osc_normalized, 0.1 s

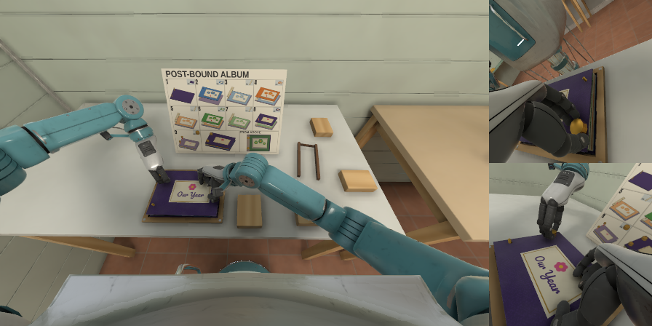R 378 133 865, -29 41 -86, 82 58 0, 29, tips 16 17 107, 16 77 107, 7 44 74. L 431 283 883, 0 1 -100, 81 58 0, 26, tips 19 -26 124, 24 -67 125, 7 -67 125. Base. Head 0 54. Camera 137 0 1363, 58 0 -81, 0 -100 0

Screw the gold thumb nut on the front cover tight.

[0.000, 0.000, 0.000, 0.000, 0.000, 0.000, 0.40, -0.007, 0.004, 0.003, 0.000, 0.000, 0.000, 0.000, 0.000, 0.000, 0.001, -0.003, 0.000, 0.003, 0.001, 0.281, 0.38, 0.000, 0.000, 0.000, 0.000, 0.000, 0.000, 0.000, 0.000, 0.000, 0.000, 0.000, 0.000, 0.000, 0.000]
